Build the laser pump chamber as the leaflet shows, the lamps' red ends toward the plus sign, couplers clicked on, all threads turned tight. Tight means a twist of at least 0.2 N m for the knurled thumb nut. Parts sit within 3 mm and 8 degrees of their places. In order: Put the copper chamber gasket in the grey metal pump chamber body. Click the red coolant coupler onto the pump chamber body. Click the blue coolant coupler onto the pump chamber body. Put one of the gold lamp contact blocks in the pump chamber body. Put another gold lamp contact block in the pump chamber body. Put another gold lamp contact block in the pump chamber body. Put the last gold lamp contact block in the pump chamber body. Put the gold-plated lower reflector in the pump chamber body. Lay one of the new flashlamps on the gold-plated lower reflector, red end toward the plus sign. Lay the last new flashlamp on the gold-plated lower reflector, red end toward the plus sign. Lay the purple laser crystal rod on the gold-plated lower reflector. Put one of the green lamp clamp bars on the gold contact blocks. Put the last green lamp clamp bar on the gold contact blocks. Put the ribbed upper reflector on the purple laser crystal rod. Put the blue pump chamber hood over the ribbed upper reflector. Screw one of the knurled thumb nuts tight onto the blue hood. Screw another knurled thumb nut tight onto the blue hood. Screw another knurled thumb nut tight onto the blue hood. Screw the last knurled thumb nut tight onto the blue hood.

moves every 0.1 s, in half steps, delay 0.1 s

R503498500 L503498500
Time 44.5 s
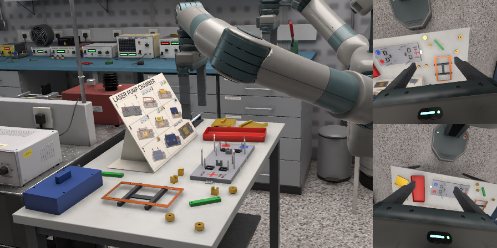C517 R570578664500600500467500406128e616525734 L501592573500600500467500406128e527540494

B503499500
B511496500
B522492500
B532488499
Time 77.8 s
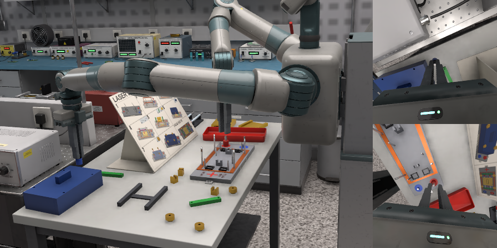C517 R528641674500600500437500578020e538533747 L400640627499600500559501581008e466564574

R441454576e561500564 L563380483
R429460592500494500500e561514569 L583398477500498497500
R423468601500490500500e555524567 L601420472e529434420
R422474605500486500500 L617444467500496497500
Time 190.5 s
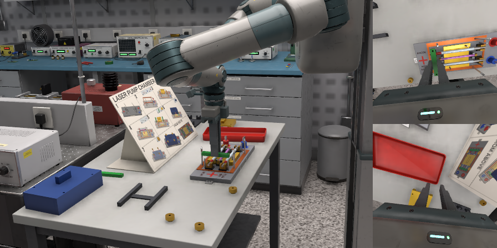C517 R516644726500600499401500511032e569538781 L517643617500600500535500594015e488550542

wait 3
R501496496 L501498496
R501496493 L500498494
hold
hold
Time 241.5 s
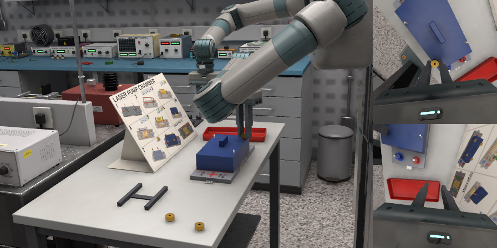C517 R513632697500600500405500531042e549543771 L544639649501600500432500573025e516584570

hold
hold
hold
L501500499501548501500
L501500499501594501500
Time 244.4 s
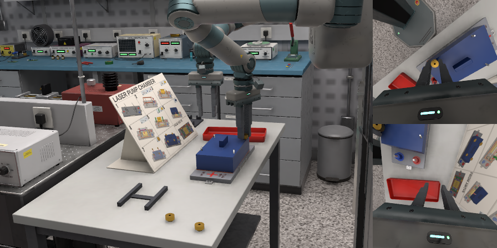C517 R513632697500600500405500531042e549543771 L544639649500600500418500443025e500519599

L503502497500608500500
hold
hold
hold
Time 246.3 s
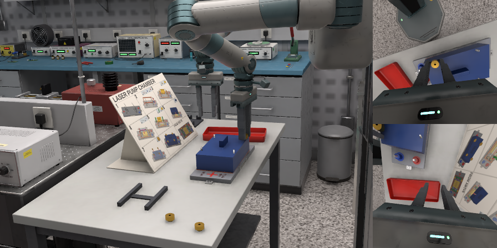C517 R513632697500600499405500531042e549543771 L544640649500600500460500409034e499530592

L501500499500344500500e503570453
L500500497501344501500
L503498497501344501500
L503500497501344501500e512570459
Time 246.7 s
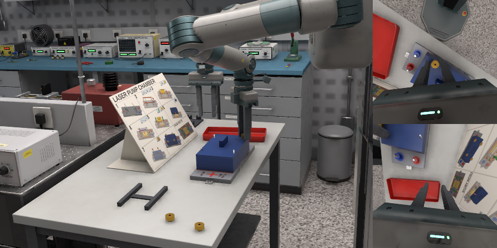C517 R513632697500600499405500531042e549543771 L544640649500600499543500410034e499541585

L503498497501344501500
L501500499501342501500
L501500499501342501500e519570466
L501500499501344501500
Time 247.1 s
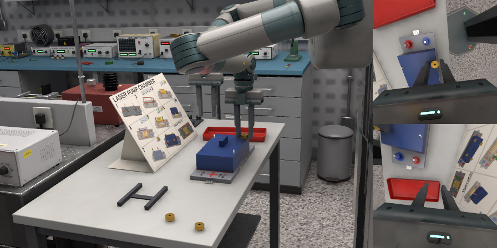C517 R513632697500600499405500531042e549543771 L544639649500600500596500474034e501552579

L500498497501344501500
L503498497501344501500
L503498497501344501500e530570474
L503500497501344501500
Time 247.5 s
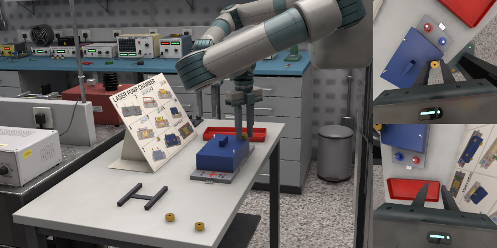C517 R513632697500600499405500531042e549543771 L544639649500600500583500556034e505564574

L501500499500344500500
L501500499500344500500e538572484
L500500497500360500500
L501500496501440501500
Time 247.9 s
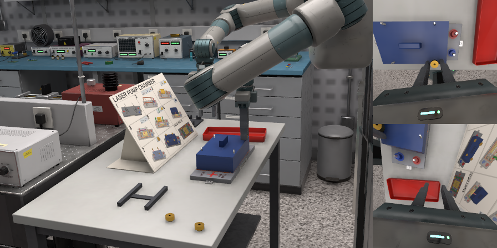C517 R513632697500600499405500531042e549543771 L544640649500600500511500599034e511576571

L501500499500534503485
L501498499499608501500e466442512
L501498499499644501500
L501498499500658500500
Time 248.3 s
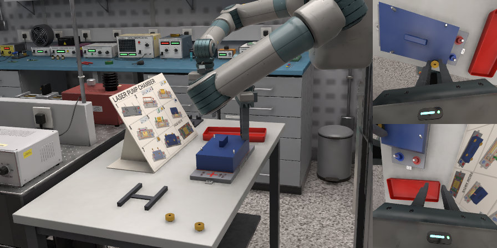C517 R513632697500600500405500531042e549543771 L544640648499600500504500600025e512577571

L501498499500662500492e462418519
L501498499499662499500
L501498499499662501500
L503498500499662501500
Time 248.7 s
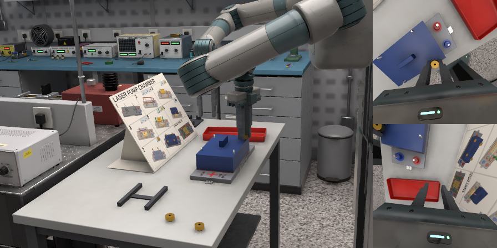C517 R513632697500600500405500531042e549543771 L544640648500600500579500561025e506564574

L503498500499662501500e474422530
L503498500499662501500
L503498500499662501500
L503498500499662501500e483420539
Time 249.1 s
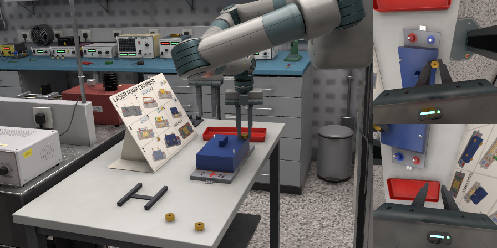C517 R513632697500600500405500531042e549543771 L544640648500600500597500477025e501552579

L503498500499664501500
L503498500500664500500
L503498500500664500500
L503498500499662501500e496422548
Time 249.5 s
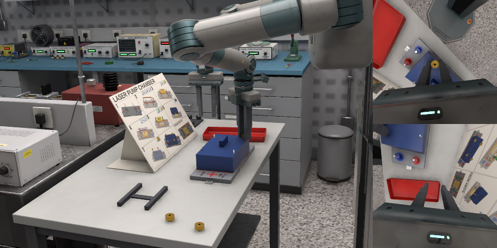C517 R513632697500600500405500531042e549543771 L544640648500600500542500409025e499540585

L503498500499662501500
L503498500499662501500
L504498498499662501500
L504498498499662501500e510424559
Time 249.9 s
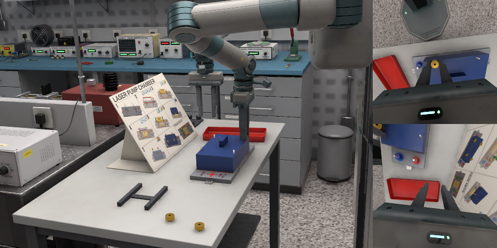C517 R513632697500600500405500531042e549543771 L544640648500600500456500410025e499529592

L504498498499662501500
L503498497499662501500
L503498497499654501500e524426570
L501498499499614501500
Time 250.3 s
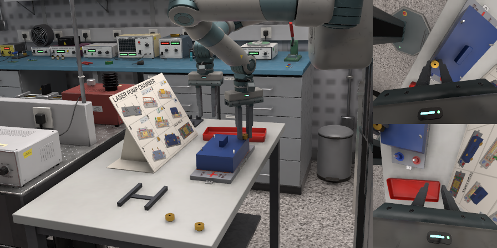C517 R513632697500600500405500531042e549543771 L544640649500600500402500478025e501517602

hold
hold
hold
hold
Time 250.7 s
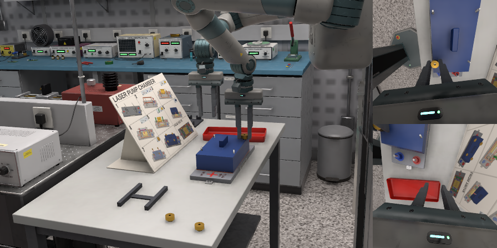C517 R513632697500600499405500531042e549543771 L544640649500600500404500526025e503510609

hold
L503498497500452500510e486534465
L504496498500402500508
L503496497500362500500
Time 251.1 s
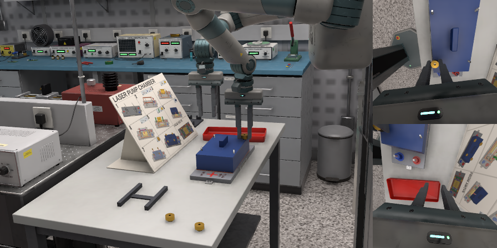C517 R513632697500600499405500531042e549543771 L544640649500600500403500523034e503511608

L501498496501346501500
L501498496501340501500
L503500497501338501500e492578442
L501500499500338500500
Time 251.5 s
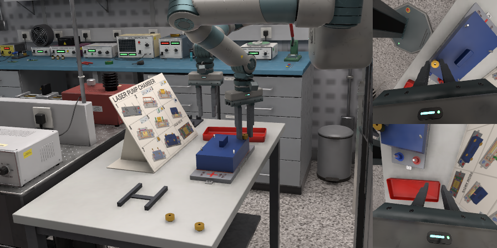C517 R513632697500600500405500531042e549543771 L544639649500600500415500447033e499523596

L501500499500338500500
L501500499500338500500e502574452
L501500496501338501500
L501498496501340501500
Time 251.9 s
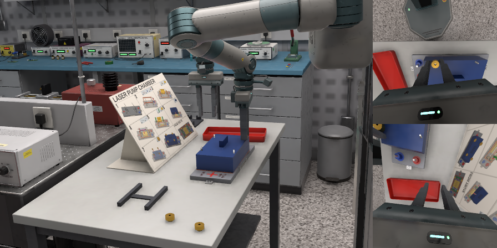C517 R513632697500600499405500531042e549543771 L544640649500600500488500401033e499535588

L503498497501340501500e509570456
L501498499501338501500
L501500499501338501500
L501500499501338501500e518572464
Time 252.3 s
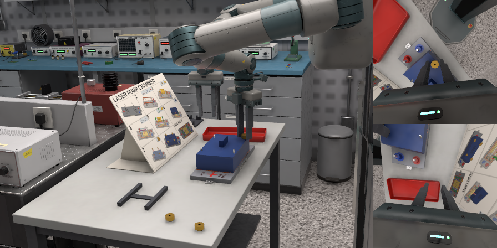C517 R513632697500600499405500531042e549543771 L544639649500600500569500428033e500547582

L503500497501338501500
L503500497501338501500
L503500497500338500500e526572470
L501498499501338501500
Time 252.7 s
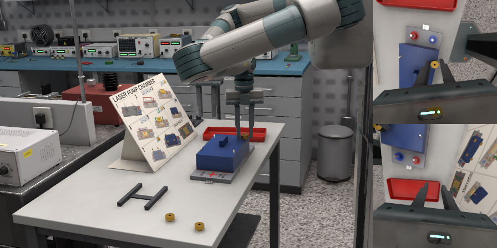C517 R513632697500600499405500531042e549543771 L544640649500600500600501509033e503559576

L500498497501338501500
L501500499501338501500
L503500497501340501500e539574479
L501500499500340500500
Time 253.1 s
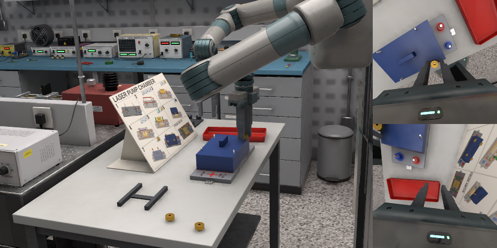C517 R513632697500600499405500531042e549543771 L544639649500600500555500583033e509571572

L500498497500356500500
L501500499500436500500
L503500497499532501485e486480503
L501498499500608503500
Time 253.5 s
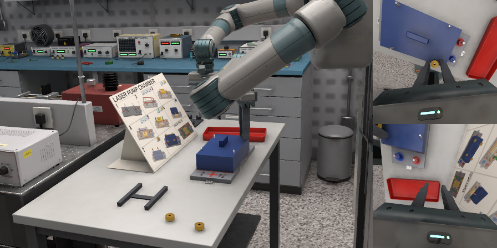C517 R513632697500600500405500531042e549543771 L544640649500600500483500599033e515581570

L501498499500644500500
L501498499500658500500
L501498499500662500500e459418519
L500498500500662500493
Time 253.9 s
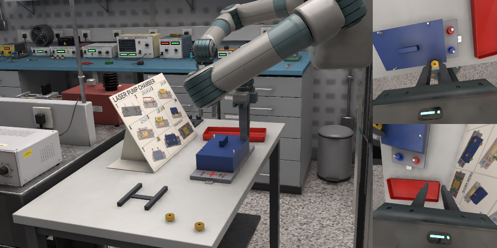C517 R513632697500600500405500531042e549543771 L544640648500600500547500588024e509572572

L501498501500662500504
L501498501500662500500
L501498501500662500500e474420530
L503498500500662500500
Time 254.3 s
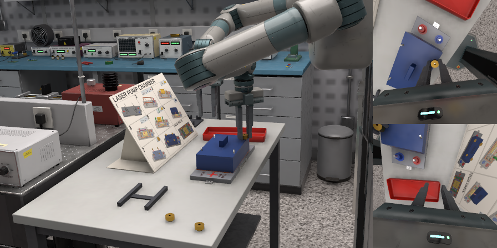C517 R513632697500600500405500531042e549543771 L544640648500600500598500519024e504560575

L504498501500662500500
L504498501500662500500e483420539
L504498501499664501500
L504498501499664501500
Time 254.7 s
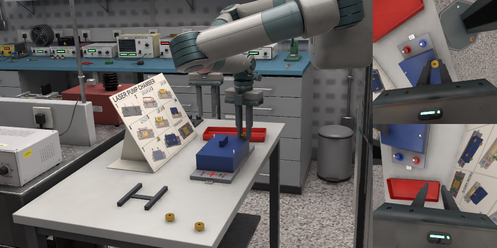C517 R513632697500600500405500531042e549543771 L544640648500600500576500435024e500548580

L506498500499662501500
L506498500499662499500
L506498500499662499500e500426552
L506498500497664500500
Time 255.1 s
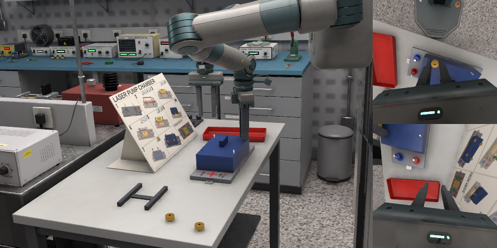C517 R513632697500600500405500531042e549543771 L544640648499600500497500400024e499536587

L504498498497664500500
L506498497497662500500e509422561
L506498497499662501500
L506498497499662501500e519422570
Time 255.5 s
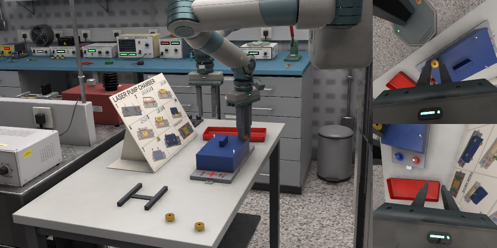C517 R513632697500600500405500531042e549543771 L544640649500600500420500440024e499525595

L504498496499654501500
L503498497499614501500
hold
hold
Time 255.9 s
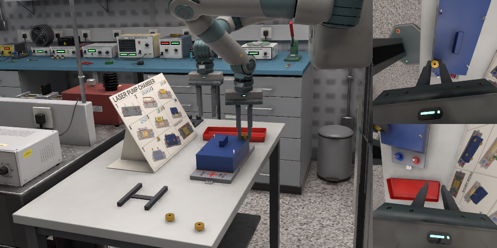C517 R513632697500600499405500531042e549543771 L544640649500600500402500518024e502513605

hold
hold
hold
L503496497500452500510e485544455
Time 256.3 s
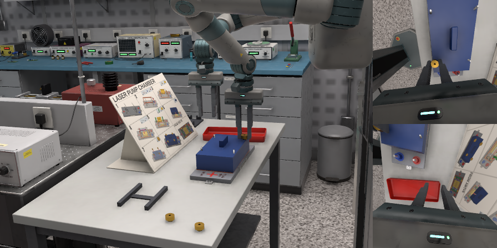C517 R513632697500600500405500531042e549543771 L544640649500600500404500529024e502512607

L501496496500402500500
L503496494500362500500
L500498494500346500500
L501500496500340500500
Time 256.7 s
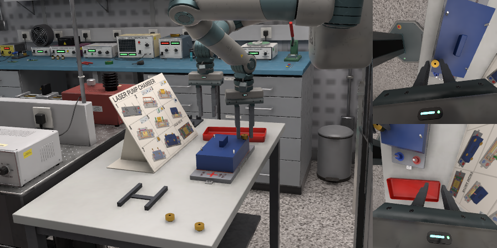C517 R513632697500600499405500531042e549543771 L544639649500600500401500489034e500520599

L501500499500338500500
L501500499500338503500e499574452
L501498499500338503500
L503498497501338501500
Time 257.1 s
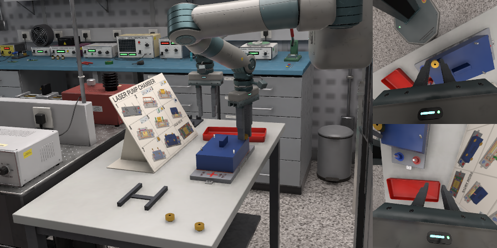C517 R513632697500600499405500531042e549543771 L544640648500600500445500416034e499533589

L503500497501338501500e507574455
L503500497501338501500
L501500499501338501500
L501500499501336501500e515572459
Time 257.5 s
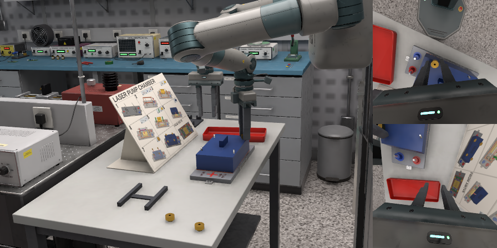C517 R513632697500600499405500531042e549543771 L544639648500600500530500405034e500544583

L503500497501336501500
L503498497501338501500
L503498497501340501500e523572467
L501498499501346501500
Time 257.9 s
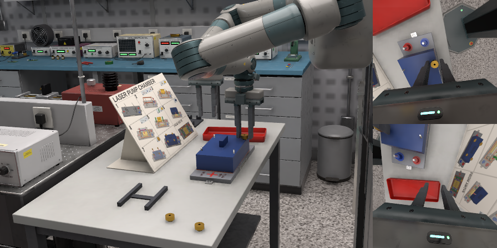C517 R513632697500600499405500531042e549543771 L544640648500600500593500465034e503556577

L501500499500354500500e521554478
L500500497500354500500e521548481
L501500499501350501500
L501500499501344501500
